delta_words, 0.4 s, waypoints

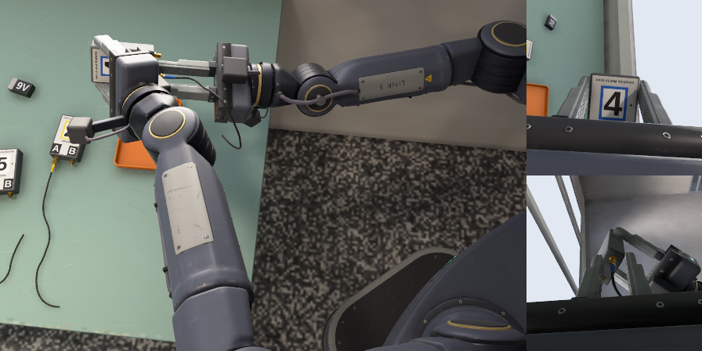R -145 696 406, -97 -23 -4, 5 -4 -100, 25. L -224 660 407, -57 39 72, 16 -81 57, 54. Camera 975, 0 94 34, 100 0 0

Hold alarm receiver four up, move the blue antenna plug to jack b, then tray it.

R away 1 tipaway 0 close 25 L right 0 close 10
